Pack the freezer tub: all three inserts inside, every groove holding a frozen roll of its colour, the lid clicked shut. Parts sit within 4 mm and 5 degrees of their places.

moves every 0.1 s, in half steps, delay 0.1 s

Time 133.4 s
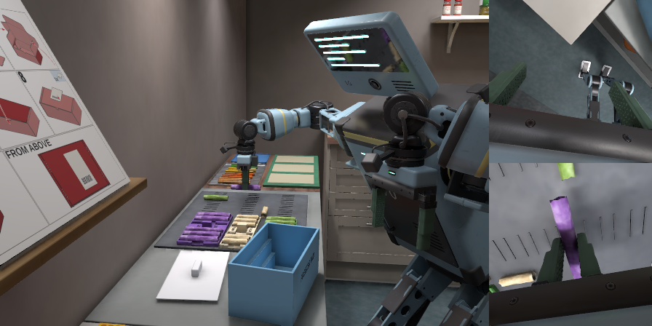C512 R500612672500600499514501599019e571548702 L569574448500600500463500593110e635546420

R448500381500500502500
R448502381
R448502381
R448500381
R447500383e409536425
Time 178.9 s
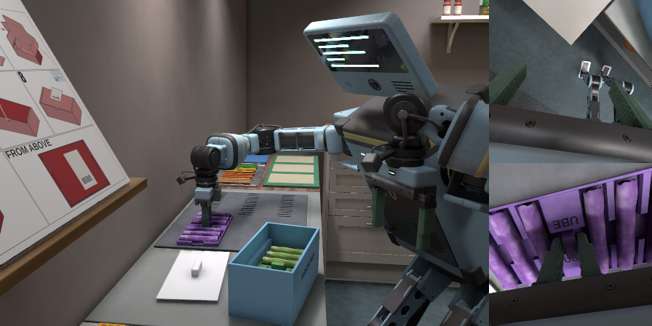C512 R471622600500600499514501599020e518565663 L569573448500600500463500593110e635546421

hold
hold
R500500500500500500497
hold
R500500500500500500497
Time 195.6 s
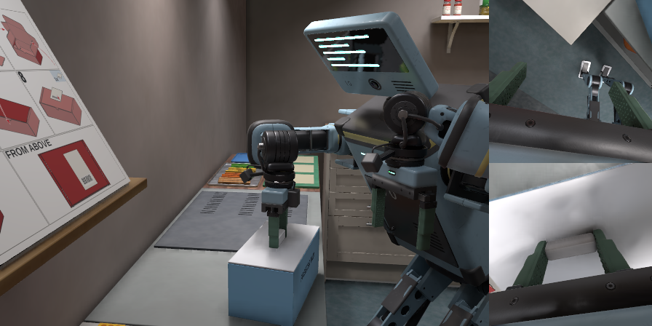C512 R520597504500600500533500594059e516553581 L569573448500600500463500593110e635546420

R502526500e497506503
R501526502
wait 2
R501524502
R501518502
R501512502
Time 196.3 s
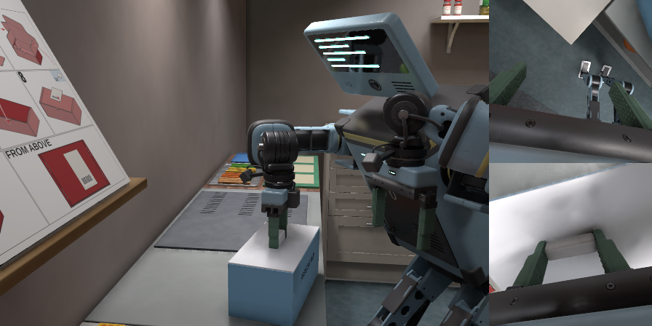C512 R520597504500600500533500594059e516552581 L569573448500600500463500593110e635546420

R501504502
R501500502
R501496502
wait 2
R501496502500500498515
hold
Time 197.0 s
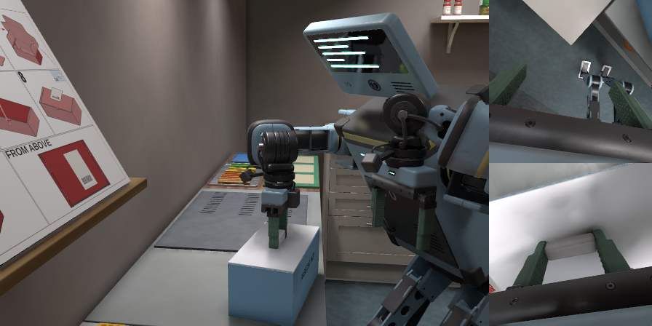C512 R520597504500600500533500594059e516552581 L569573448500600500463500593110e635546420

hold
hold
hold
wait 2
R500486500
R500466500
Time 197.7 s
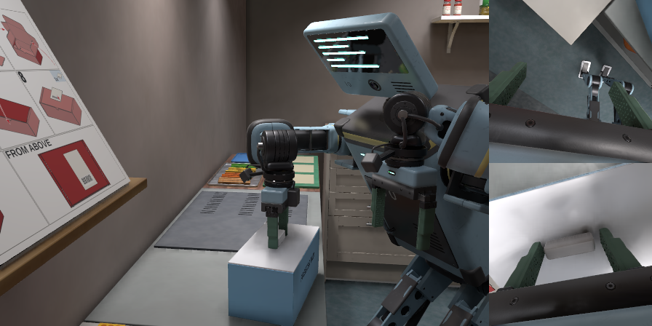C512 R520596504501600500533500594074e516552581 L569573448500600500463500593110e635546420

R504438501
R511418505
R529412517e504446509 Le500500500
R545422527e503432523
R543448527e500450525
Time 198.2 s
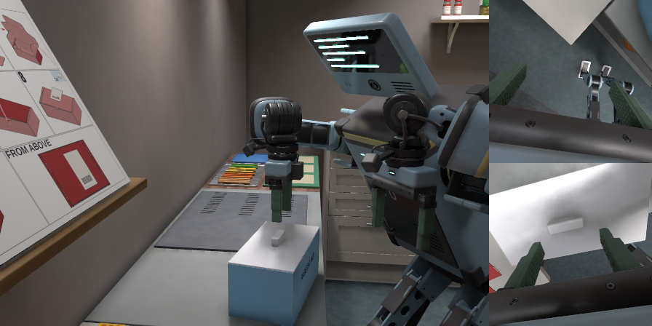C512 R524579506501600500533500594074e517542581 L569573448500600500463500593110e635546420

R534476520500500500500
R518492510
R505498503
hold
hold
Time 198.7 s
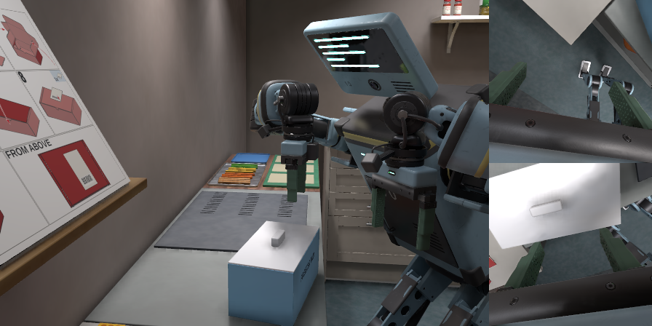C512 R531572510500600500533500594074e517536585 L569574448500600500463500593110e635546420

hold
hold
hold
hold
hold
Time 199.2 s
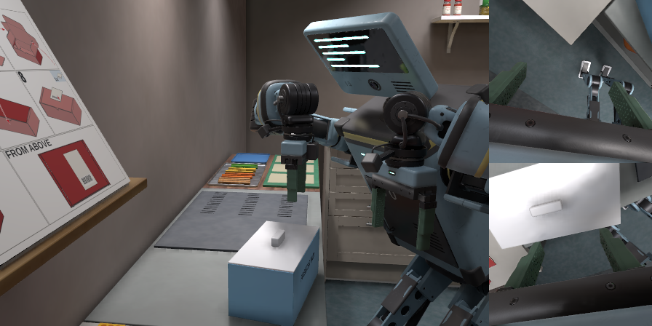C512 R531572510501600500533500594074e517536585 L569573448500600500463500593110e635546420

hold
hold
hold
hold
hold
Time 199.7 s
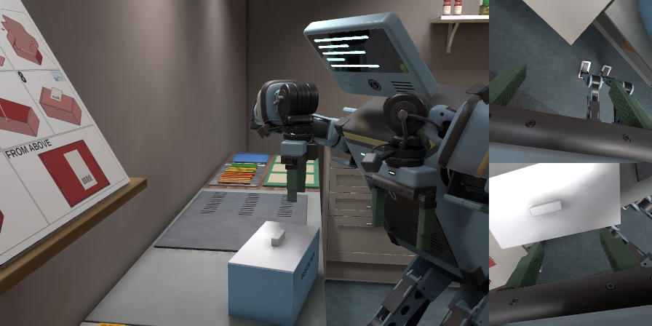C512 R531572510501600500533500594074e517536585 L569573448500600500463500593110e635546420

done
